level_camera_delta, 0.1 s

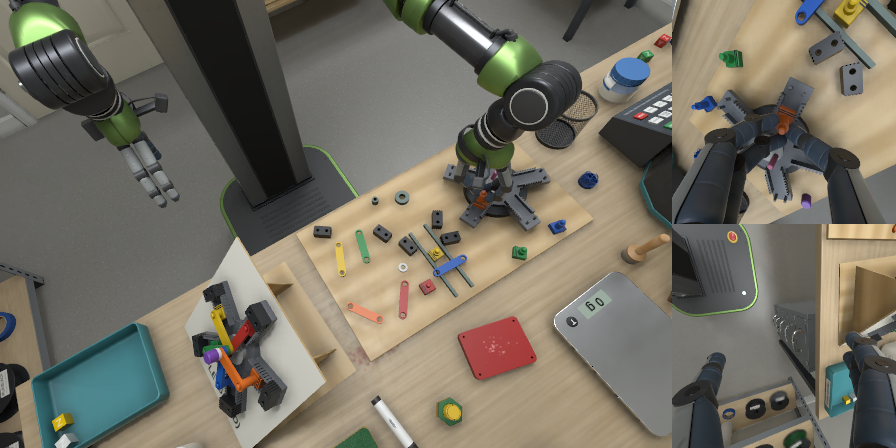R -363 534 361, 15 96 -25, 47 -29 -83, 126, tips 0 -75 146, 12 74 147, -12 74 147. L 230 626 351, 22 96 -16, -89 27 36, 1, tips 0 9 146, 12 -13 147, -12 -3 145. Base. Camera 697, -7 90 42, 100 8 0

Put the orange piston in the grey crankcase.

R500500500500500500500i500500500m500500500 L501500499506500507499t500495497i500508497m500499500 B500500500
